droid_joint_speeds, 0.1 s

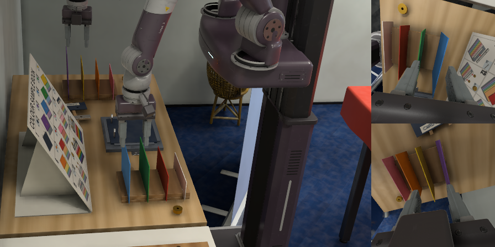R joints 15 42 27 71 1 41 -99, 516 -305 186, -1 1 -100, 99 -11 -1, 50. L joints 20 29 31 98 -1 22 -107, 403 313 169, -1 0 -100, 100 3 -1, 50. Torso joints 823. Base. Camera 617 1669 996, -22 -85 -49, -98 20 9

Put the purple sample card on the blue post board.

[0.02, 0.08, -0.05, -0.10, 0.01, 0.08, -0.28, 0.47, 0.00, 0.00, 0.00, 0.00, 0.00, 0.00, 0.00, 0.47, 0.000, 0.000, 0.000, 0.00]
